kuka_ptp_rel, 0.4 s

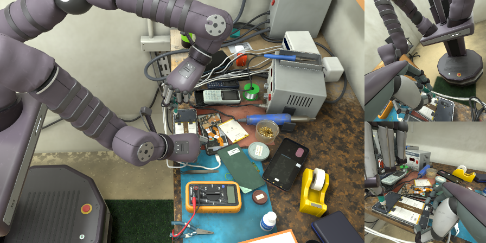R joints -42 49 -32 116 -33 -27 65, 638 15 797, 5 50 -86, 100 0 7, 37, tips 16 6 134, 15 81 134, 7 35 80, -9 32 70, -22 32 62. L joints -4 57 14 50 2 102 -115, 614 112 880, -9 2 -100, 73 69 -5, 3, tips 15 -33 139, 24 -49 140, 7 -54 141, -9 -29 61, -22 -33 54. Torso joints 423. Camera 604 -506 1549, 3 63 -78, 100 -4 1

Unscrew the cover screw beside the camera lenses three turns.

R: GRIP(35.2)
R: SET_thumb({thumb_x 0.9, thumb_y -0.5, thumb_z 1.3})
L: PTP_REL {A1 2.06, A2 -10.94, A3 -4.61, A4 16.45, A5 9.71, A6 -22.36, A7 16.18}
L: GRIP(0.0)
